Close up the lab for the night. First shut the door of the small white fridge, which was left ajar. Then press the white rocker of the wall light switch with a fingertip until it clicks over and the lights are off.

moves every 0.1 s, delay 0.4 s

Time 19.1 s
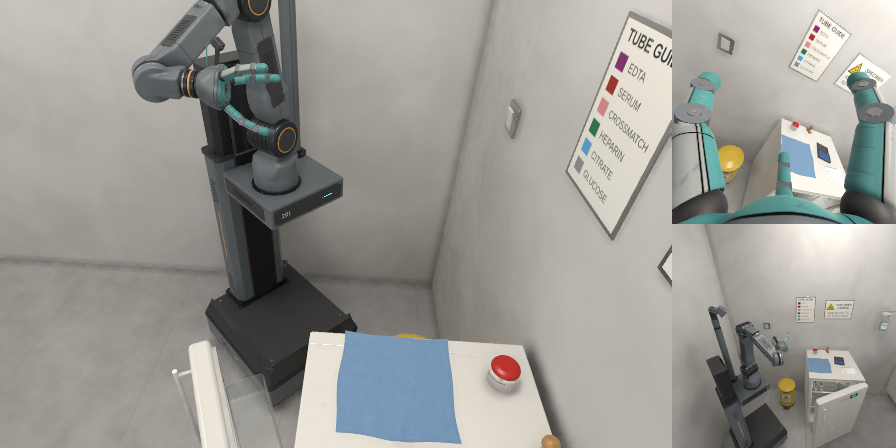C538 R463592481599507490489505401142t500418647i571541647m429541647e444557545

hold
Rt500508503i497498502m503498502
Rt500537510i482492507m517490507
Rt500569507i462482510m536479510
Rt500592489i451476507m547472507
Rt500580476i456478502m543475502
Rt500547478i472486499m527484499
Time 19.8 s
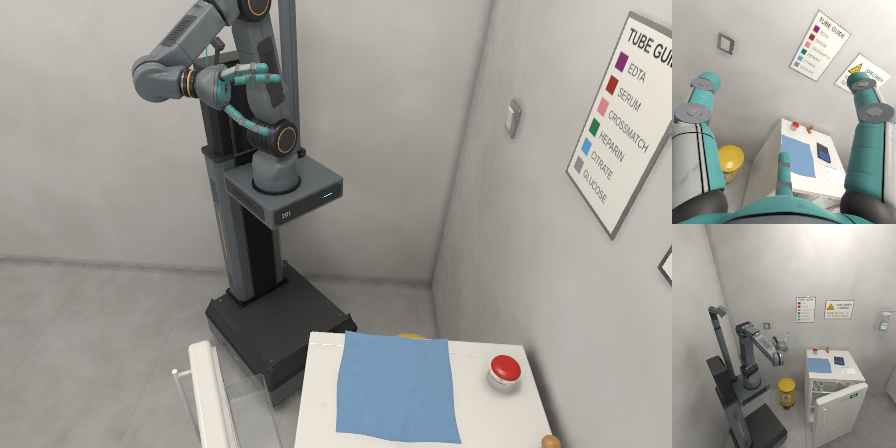C538 R463592481599507490489505401142t500419647i571541647m429541647e444557545

Ri494497500m505497500
Rt500505496i498498499m502499499
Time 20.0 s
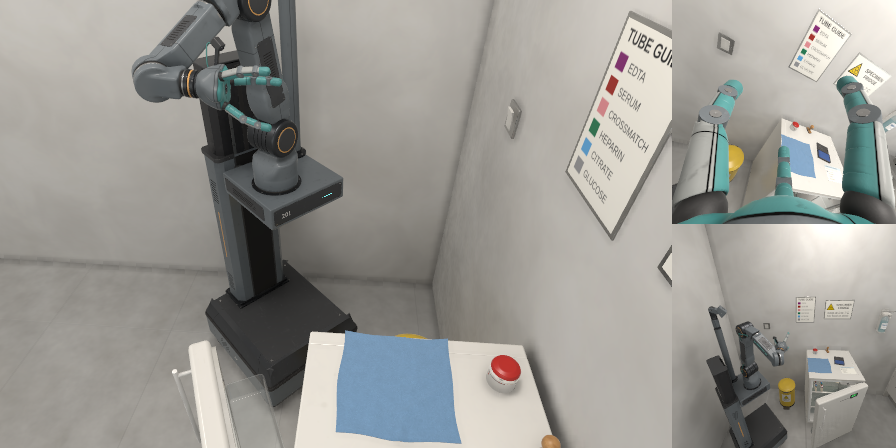C538 R463592481599507490489505401104t500452656i556534653m443533653e444557545

Rt500496502i495495492m505497492
Rt500483510i495493473m507496473
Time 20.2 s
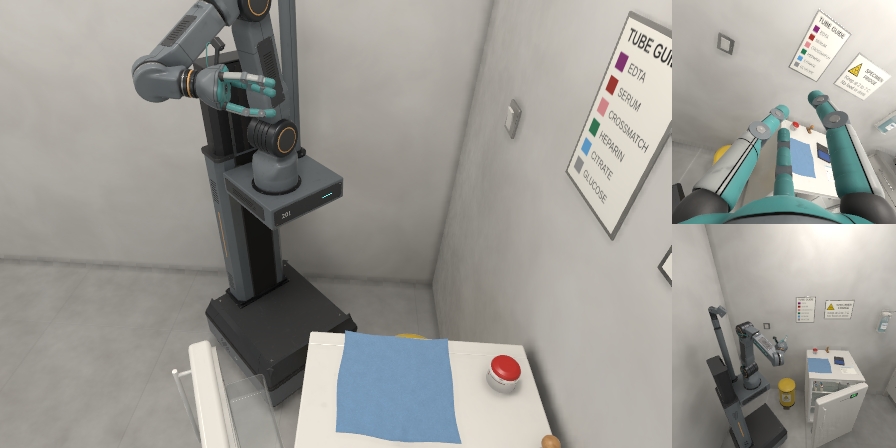C538 R463592481599507490489505401034t500511646i526519657m472516657e444557545

Rt500477512i499496459m503499459
Rt500479509i506500464m496503464
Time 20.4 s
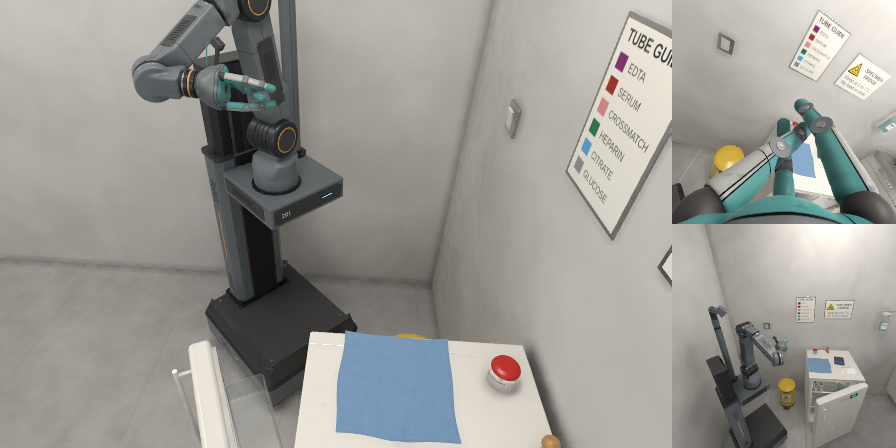C538 R463592481599507490489505401031t500529634i516514656m482510656e444557545

Ri505504475m495505476
Rt500490504i501503490m499503490
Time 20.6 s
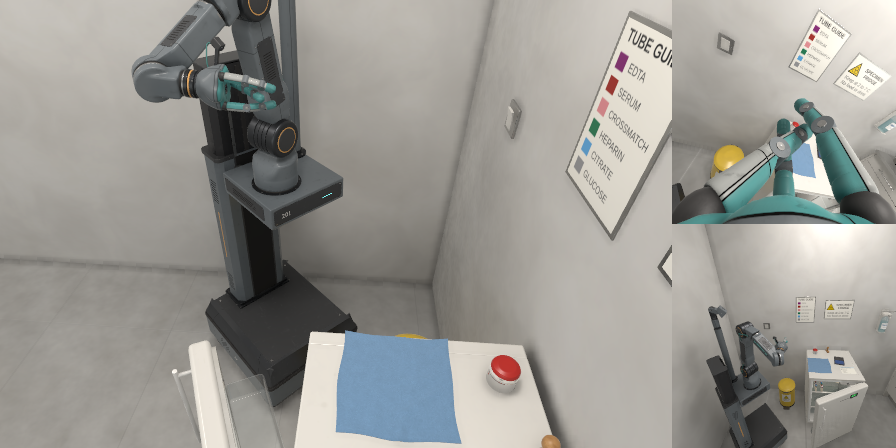C538 R463592481599507490489505401029t500529634i514512654m483509654e444557545

Rt500493502i503502497m497502497
Ri502501497m498501497
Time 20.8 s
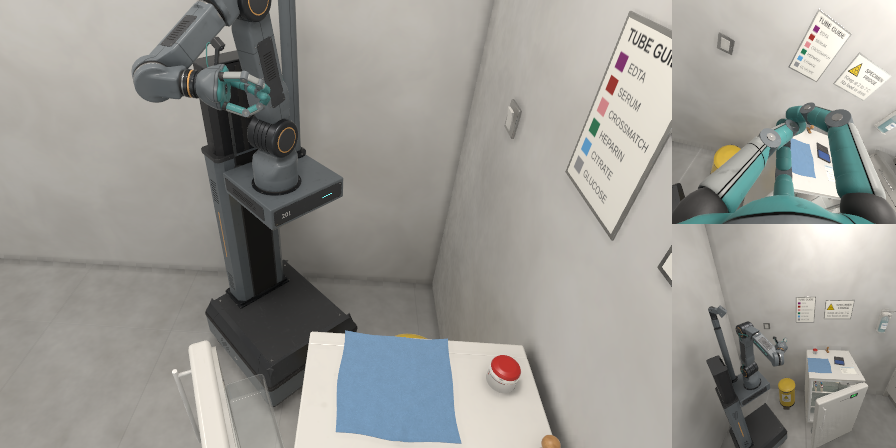C538 R463592481599507490489505401014t500521638i511505634m489504634e444557545

R499502497
R498505494499501501500i500500498m500500498
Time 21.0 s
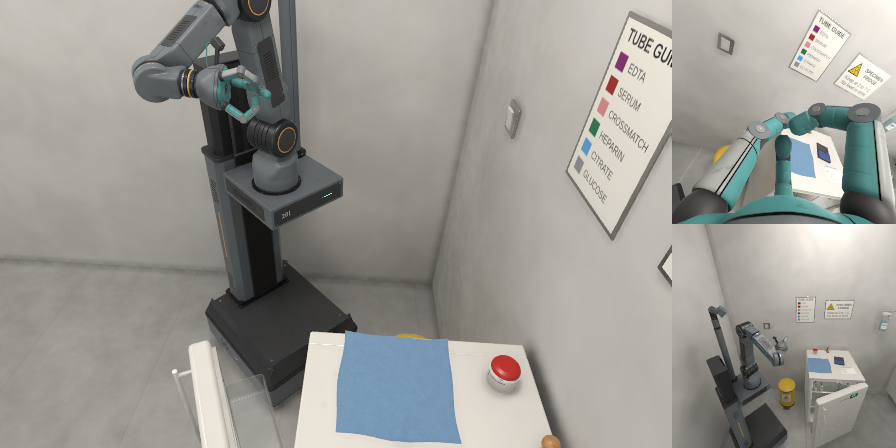C538 R463592481599507490489505401010t500507644i514508613m486508613e444557545

R494511486497502503500
R490519477495503506500
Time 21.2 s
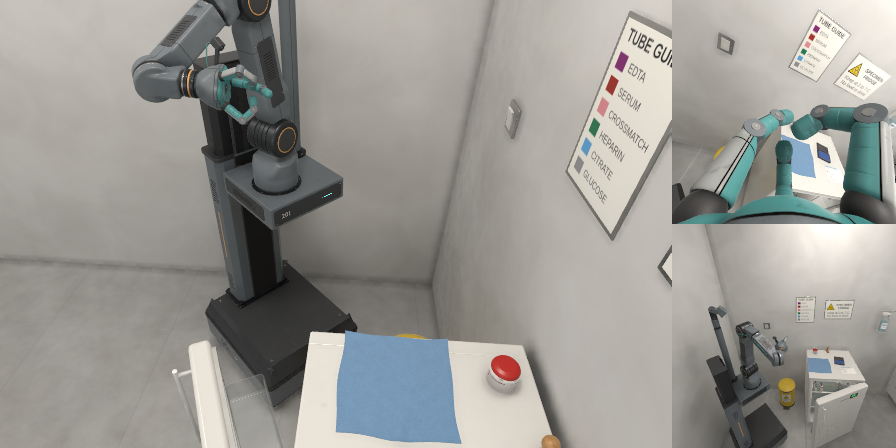C538 R463592481599507490489505401011t500504645i515509611m485509611e444557545

R485527466492504509500
R481535457490505514500
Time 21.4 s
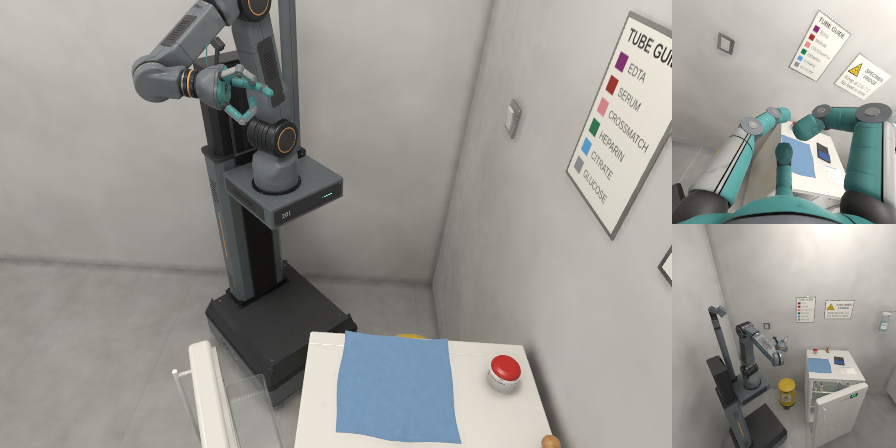C538 R463592481599507490489505401010t500500646i517509609m483510609e444557545

R479539452489506517500
R478540451488506520500
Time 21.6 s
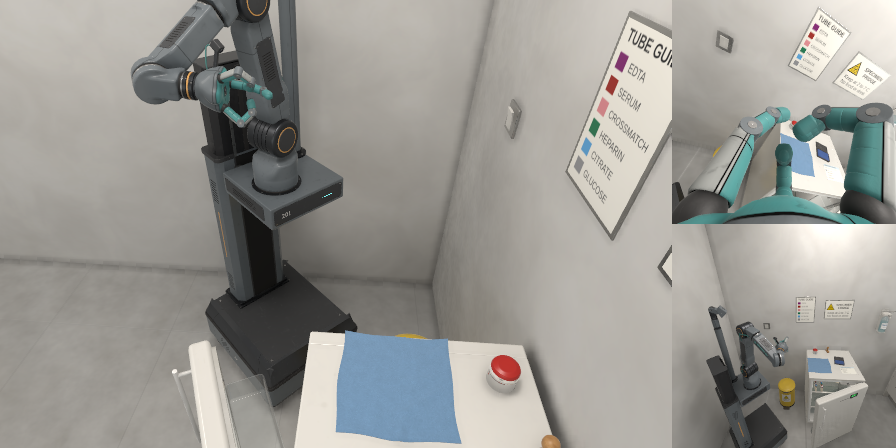C538 R462594480599508489489504401009t500500647i517509608m483510608e443558544

R478540452489506522500
R478538453489506523500
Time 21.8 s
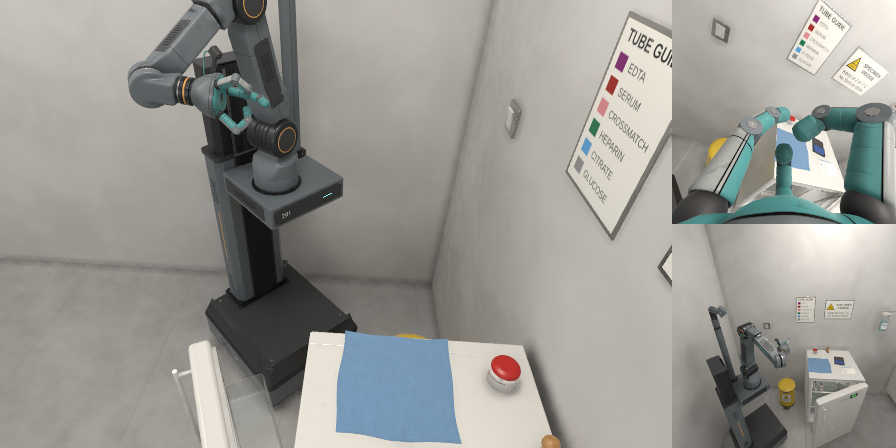C538 R460598475599511487487500401009t500500647i516509608m484509608e441558541

R479537455490505524500
R479536456490504525500
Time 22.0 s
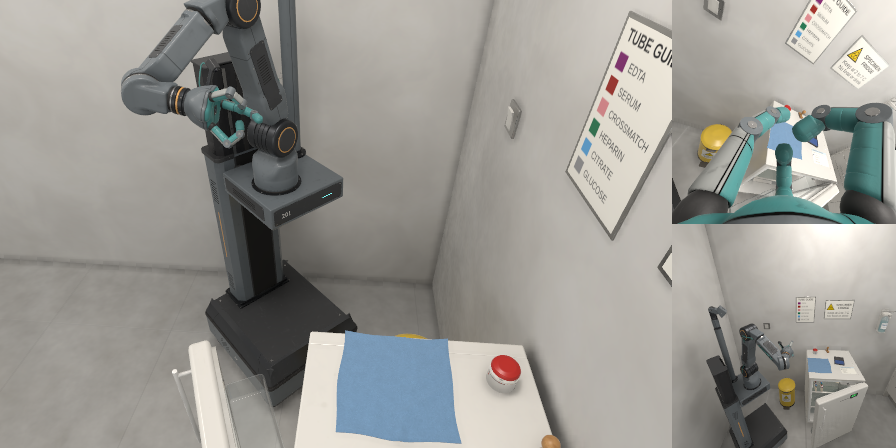C538 R457604468597518484485492401009t500500647i516509608m484509608e438560536

R479536456491503525500
R480537456492502526500
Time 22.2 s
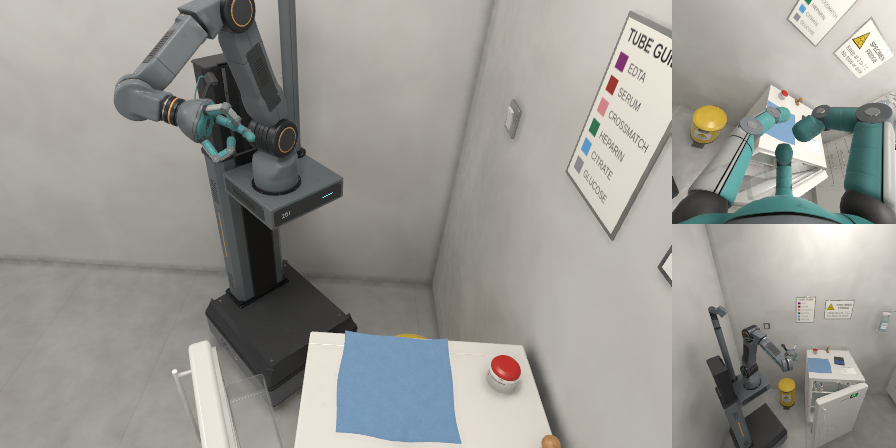C538 R453611460594528479483484403009t500500647i516509608m484509608e435561532

R480538455493502526500
R479540454493501526500
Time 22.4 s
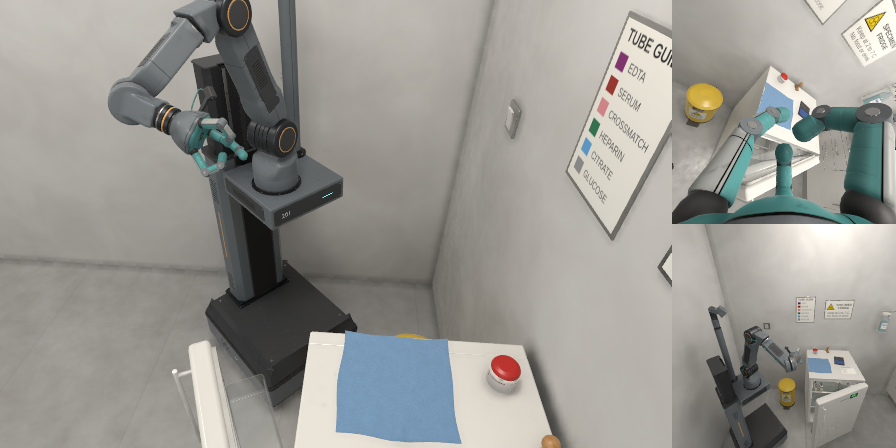C538 R450617452589538475483477404009t500500647i516509608m484509608e434562528

R478542452494500525500
R478544450495498525500
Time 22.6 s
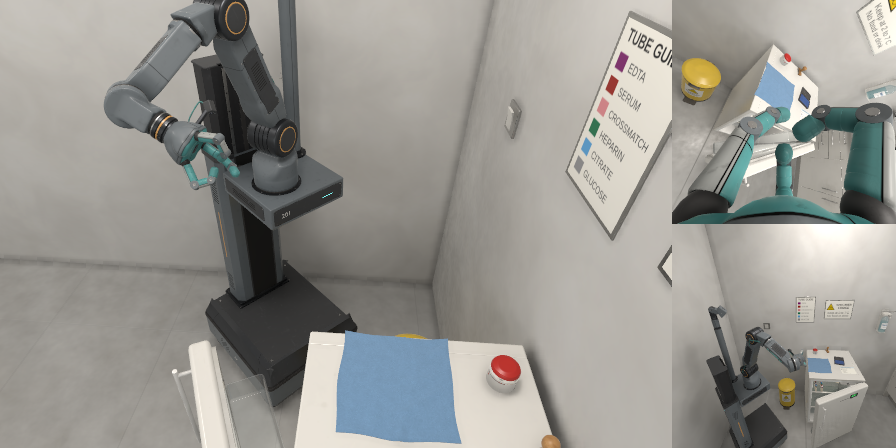C538 R446623445583548472485470406009t500500647i516509608m484509608e433564525

R477546449495498524500
R477548449495497522500
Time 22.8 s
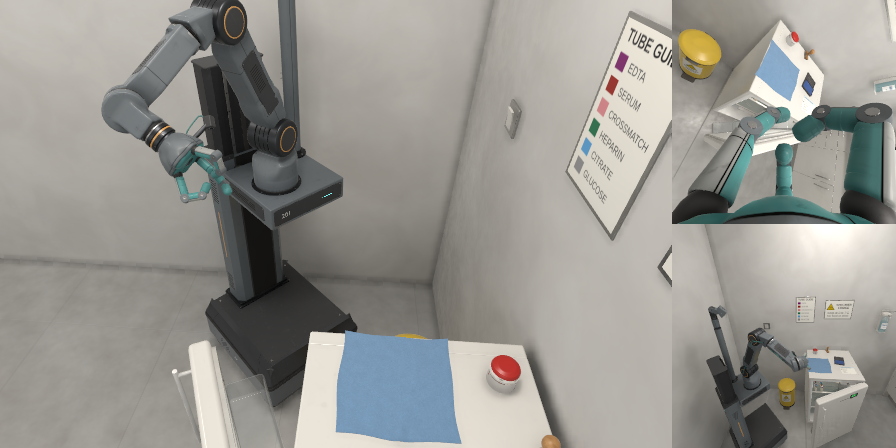C538 R443630438575558469489465407009t500500647i516509608m484509608e432565521

R477550450494497518500
R477551451493496514500
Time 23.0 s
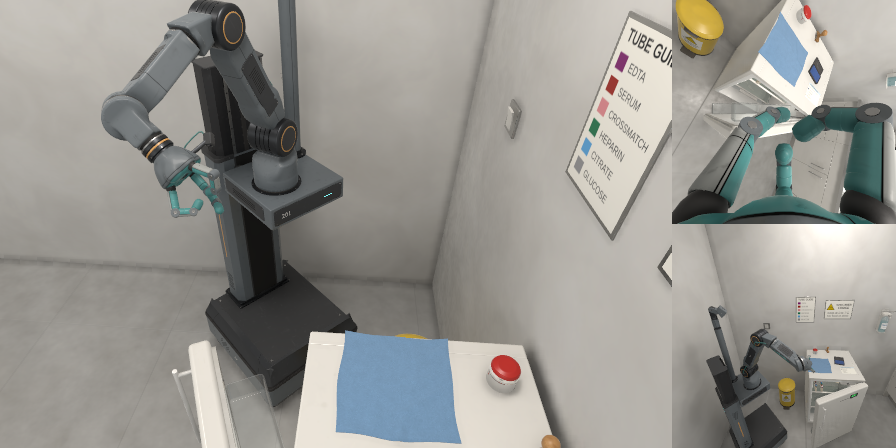C538 R439637431567567467494460408009t500500647i516509608m484509608e432567516

R478552452492496510500
R478553453492497508500
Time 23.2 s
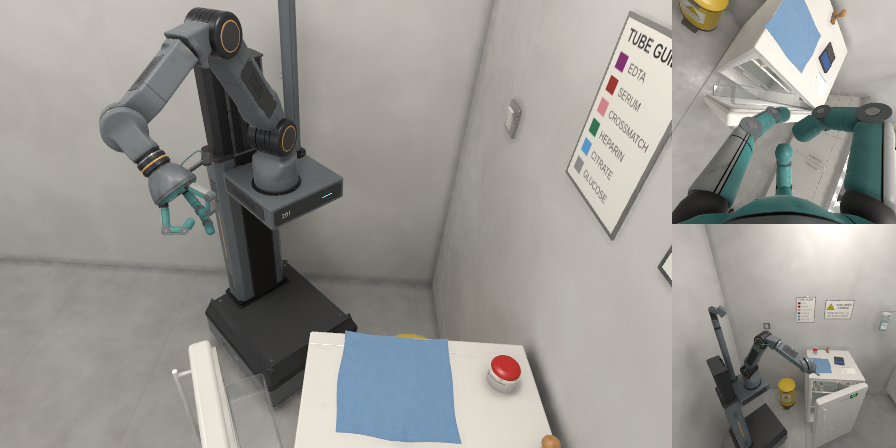C538 R435644423558574466501458409009t500500647i516509608m484509608e431571510

R479555454492497507500
R480556455492497506500
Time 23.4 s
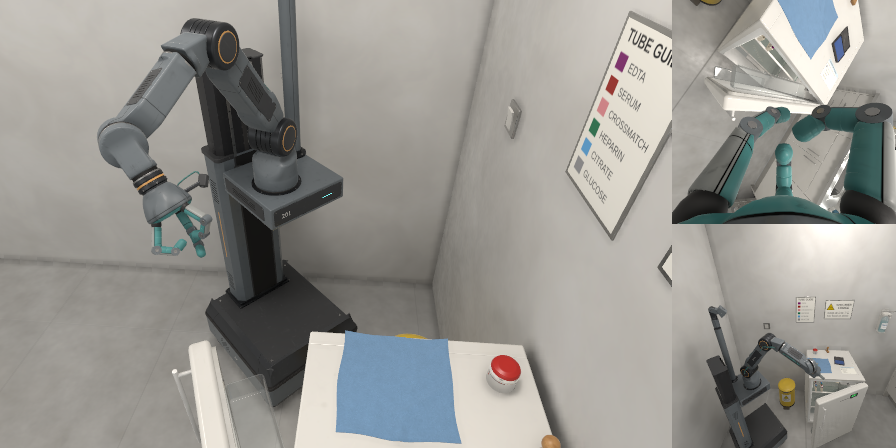C538 R431652414551579465507456411009t500500647i516509608m484509608e429575504

R481558456493498504500
R482560458494499502500
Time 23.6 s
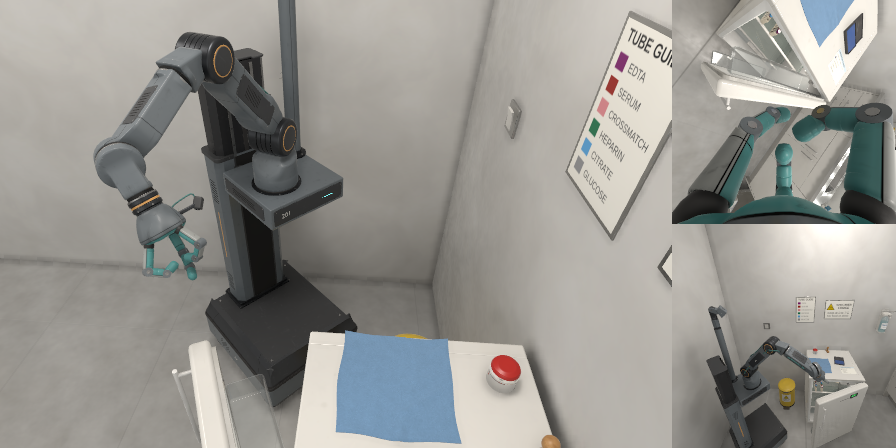C538 R427660407547580463512453413009t500500647i516509608m484509608e427581497

R483562461
R485564464497500500500
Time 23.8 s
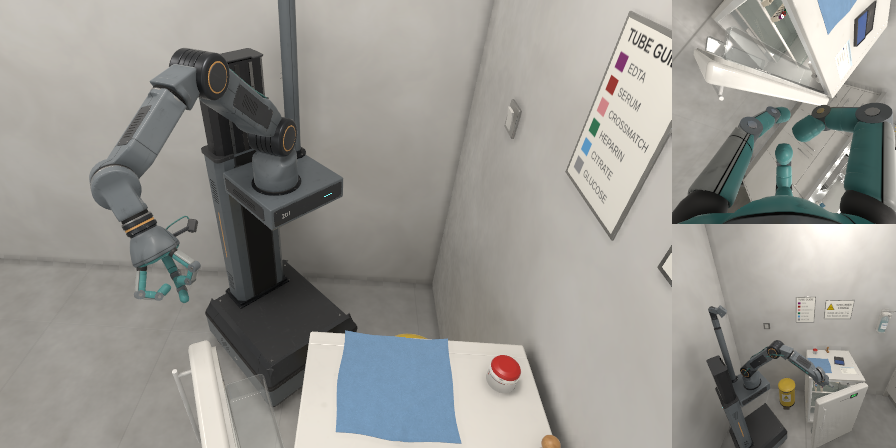C538 R424669399544581461516450415009t500500647i516509608m484509608e425588490

R489567469
R492569474498500499500
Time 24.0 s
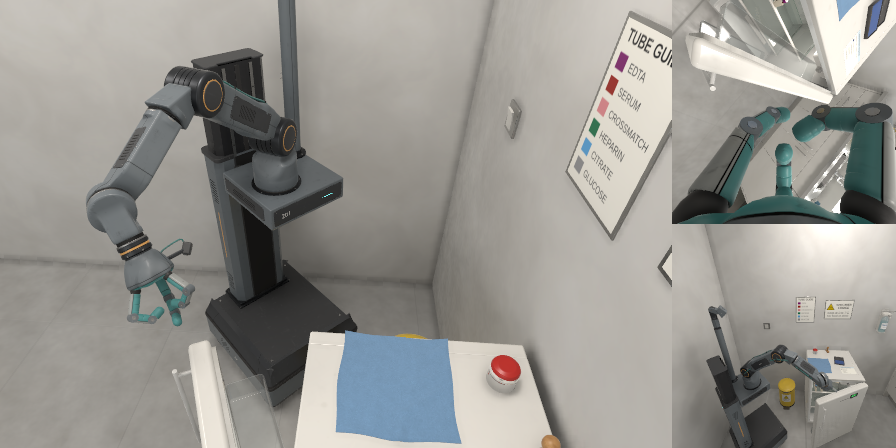C538 R421678392543580459519447417009t500500647i516509608m484509608e422596484

R497566481
R501560488
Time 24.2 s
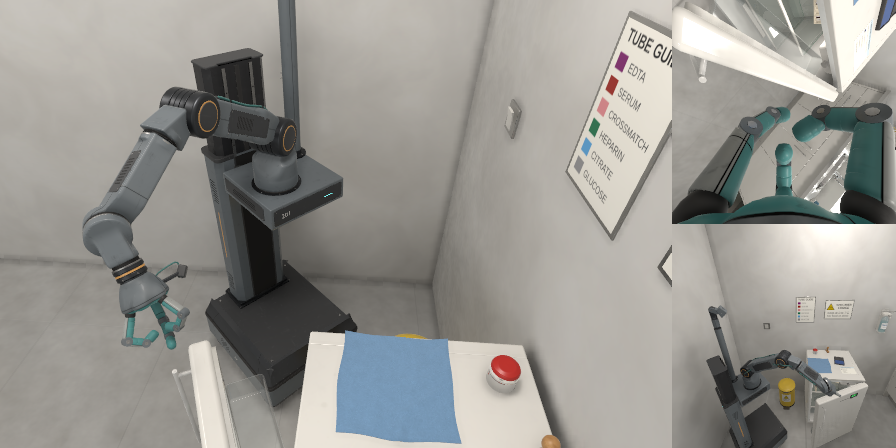C538 R418688385543580457519446418009t500500647i516509608m484509608e420606478

R504547495
R504534499
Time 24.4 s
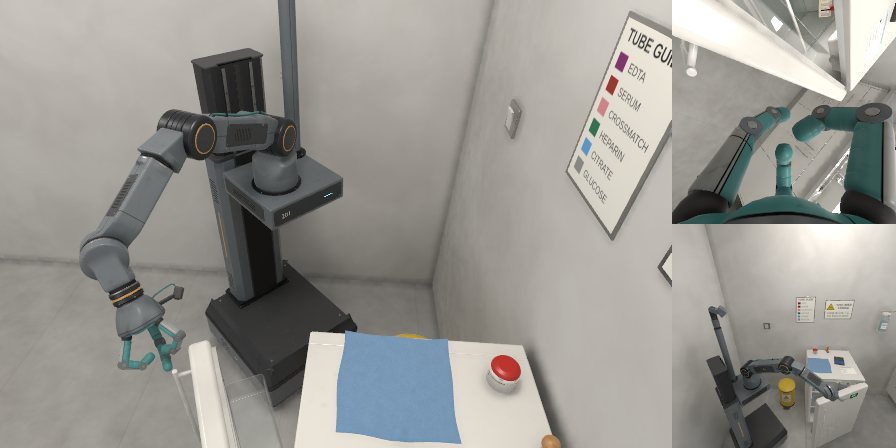C538 R416698379543579456519445419009t500500647i516509608m484509608e417617473

R503520501
hold
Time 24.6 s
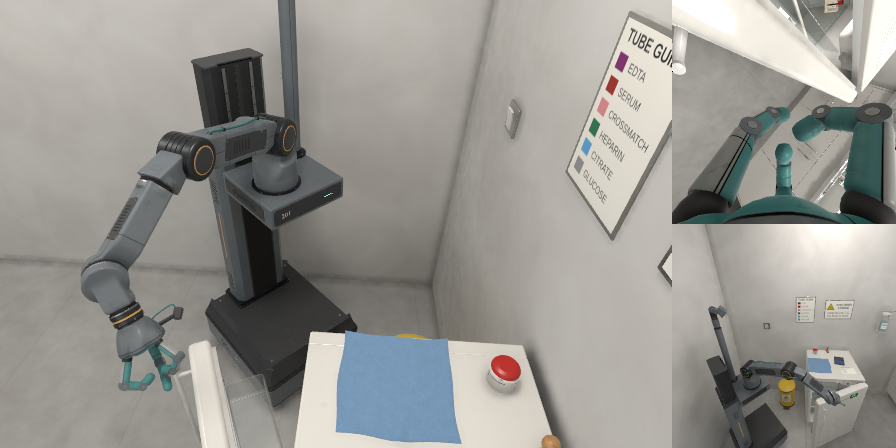C538 R415709376544579456519444419009t500500647i516509608m484509608e416628470

R501503501
hold
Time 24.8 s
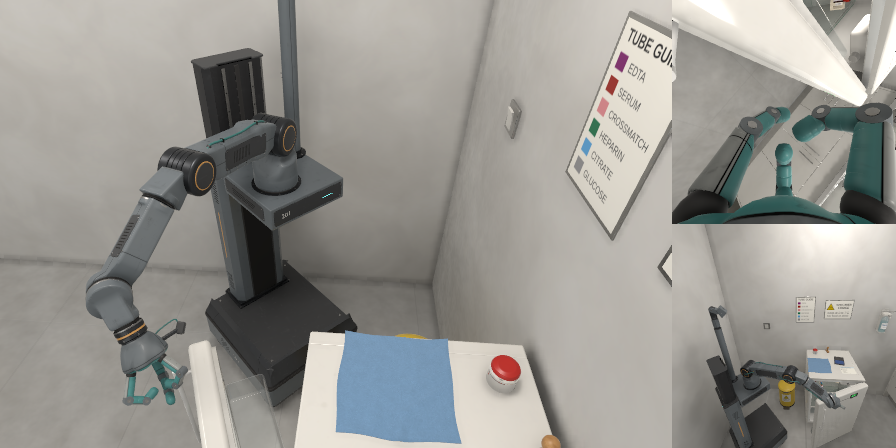C538 R415718374544578456519444419009t500500647i516509608m484509608e416636468

hold
hold
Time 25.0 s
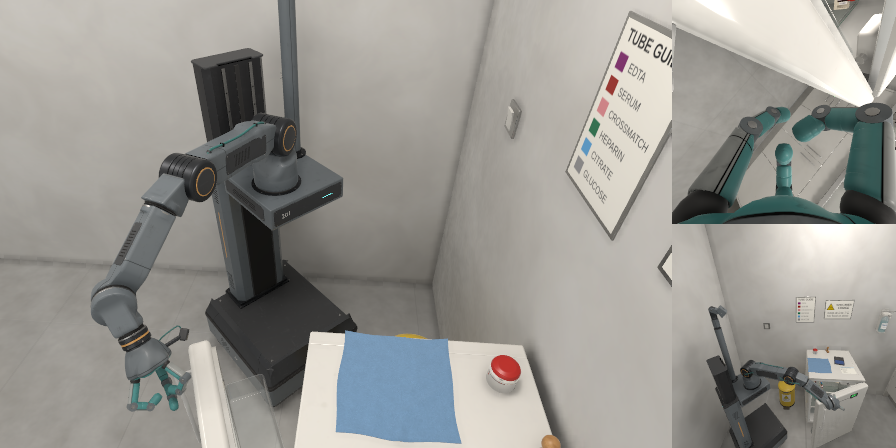C538 R416722374544578456519444419009t500500647i516509608m484509608e416638467

hold
R501498501
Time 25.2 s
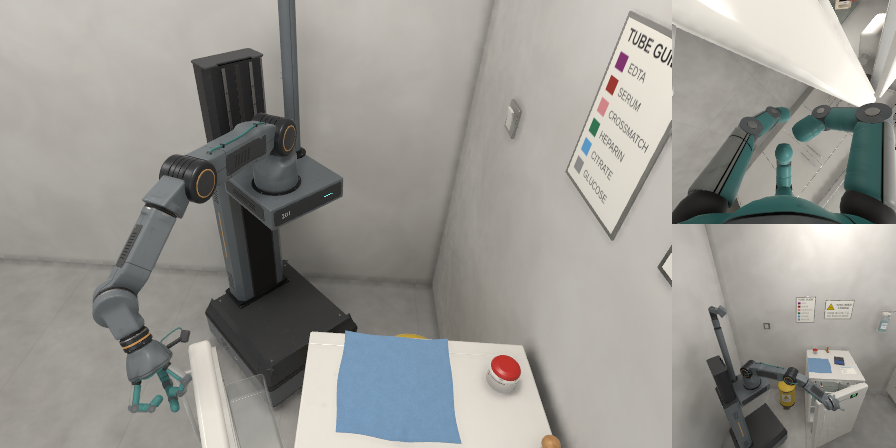C538 R416723374544578455519444420009t500500647i516509608m484509608e416639467

R501497501
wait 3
R501499501
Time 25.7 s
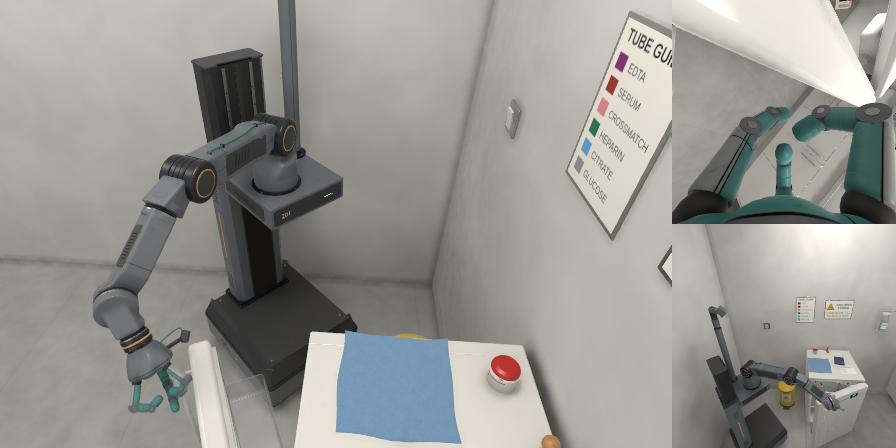C538 R416723374544578455519444419009t500500647i516509608m484509608e416639467

R505500503
R511500505
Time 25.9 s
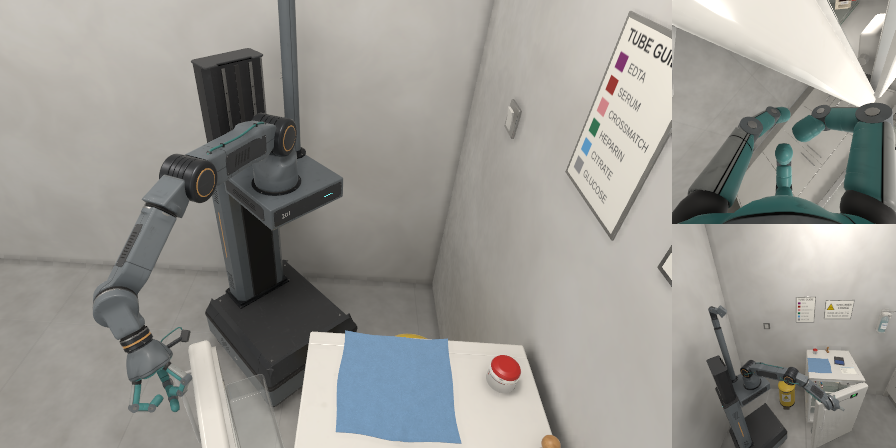C538 R416723374544578455519444420009t500500647i516509608m484509608e416638467

R518501509499501499500
R524501512
R529500514500501500500
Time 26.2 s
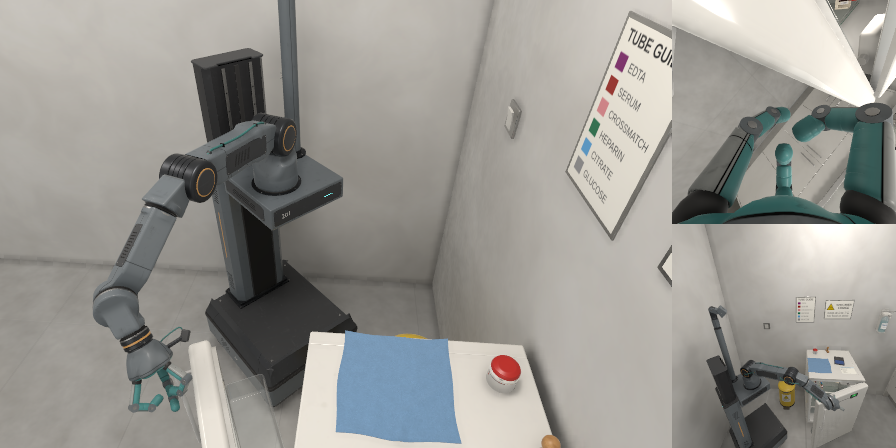C538 R416723374544578455519444419009t500500647i516509608m484509608e416638467

R532500515
R536499515502501501500
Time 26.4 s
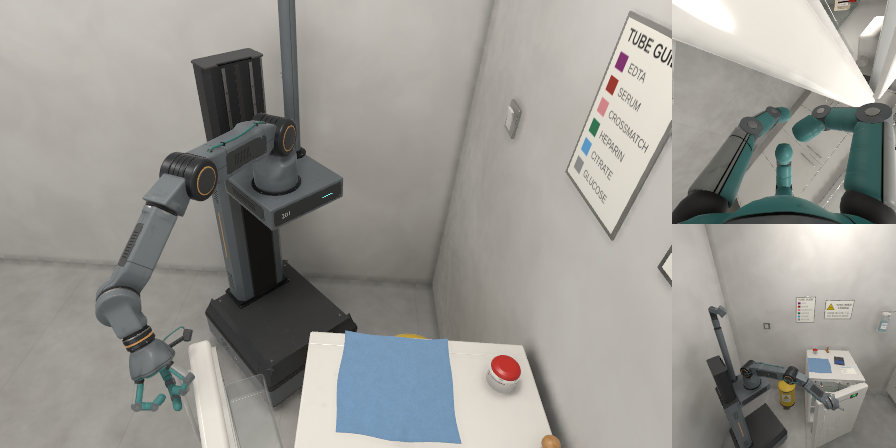C538 R418723375544578455519444419009t500500647i516509608m484509608e416637467

R541499516
R544498515502501501500
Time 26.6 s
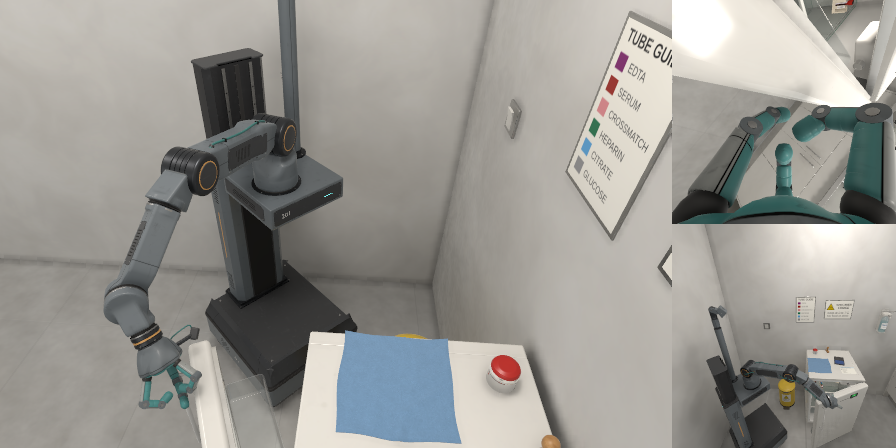C538 R422724377544577454518443420009t500500647i516509608m484509608e418634467

R545499514502501501500
R546498513502501501500
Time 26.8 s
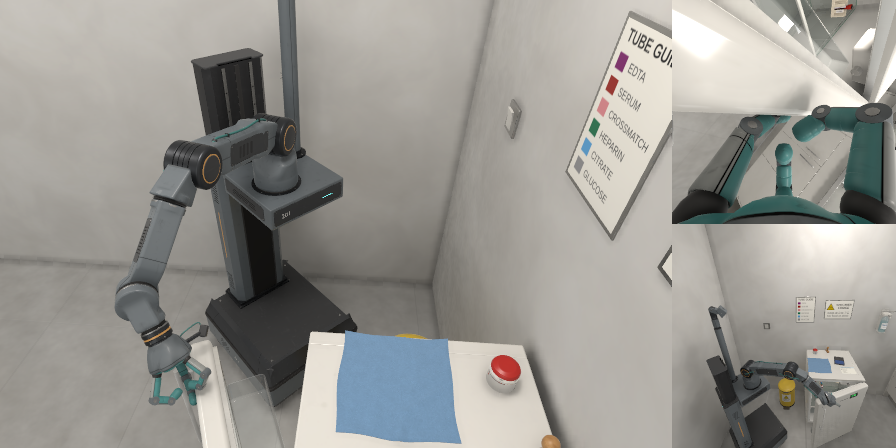C538 R426724379543578454517443420009t500500646i516509608m484509608e420629468

R547499511502501500500t500500501
R547498509502501500500
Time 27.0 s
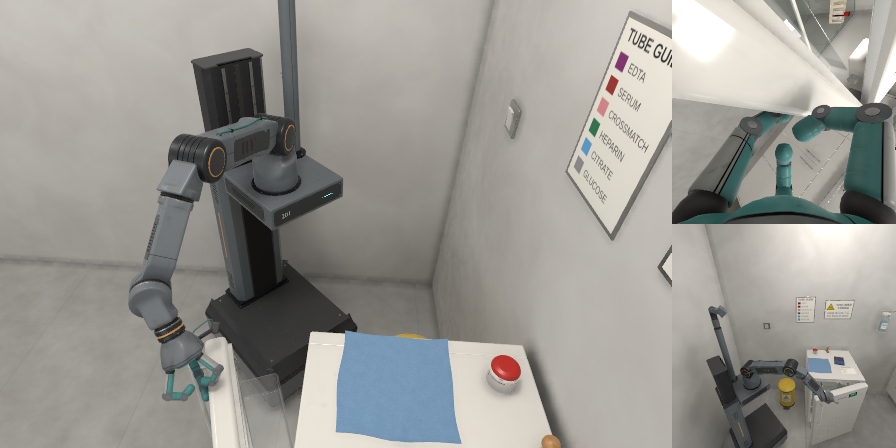C538 R433724381543579455517444419009t500500646i516509608m484509608e424625468

R546499508502501501500
R542499506502501501500
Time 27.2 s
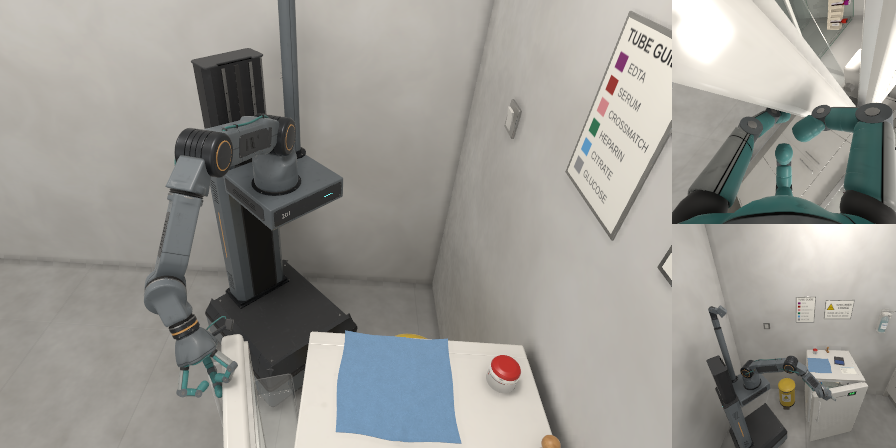C538 R440724384542579456517445418009t500500646i516509608m484509608e428622468

R537499504
R528499503502500500500t500499500
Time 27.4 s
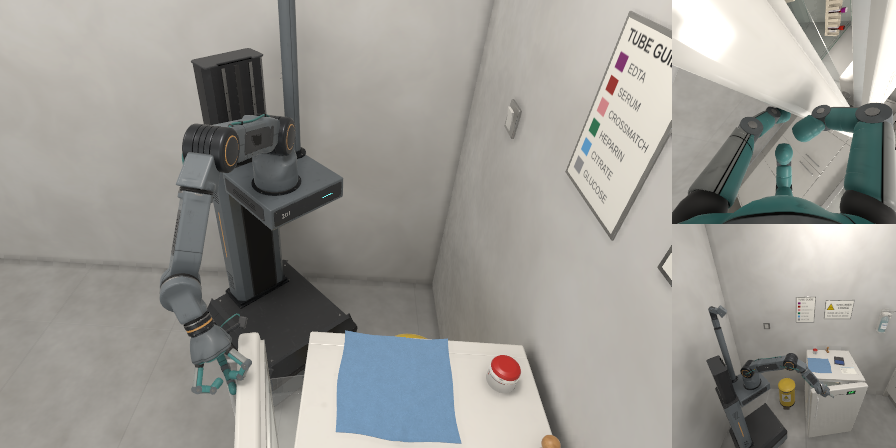C538 R447724385541580456517446417009t500500647i516509608m484509608e432619468

R521498501
R513499501501500500500
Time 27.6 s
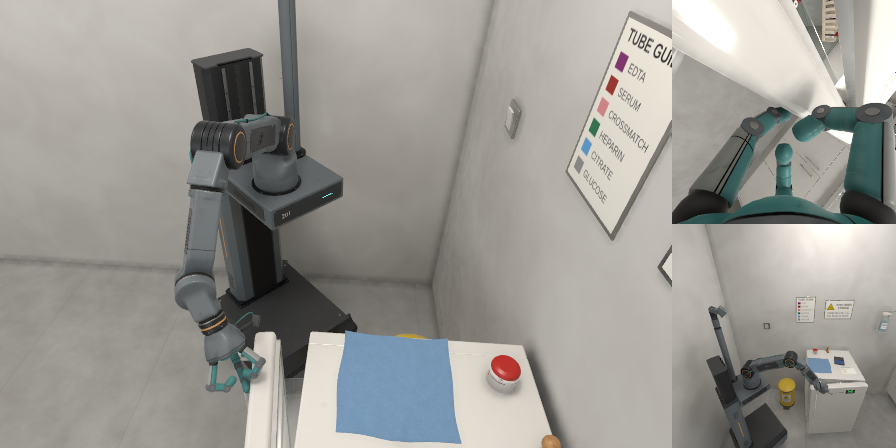C538 R454724386541580457516447417009t500500647i516509608m484509608e437617467

hold
hold
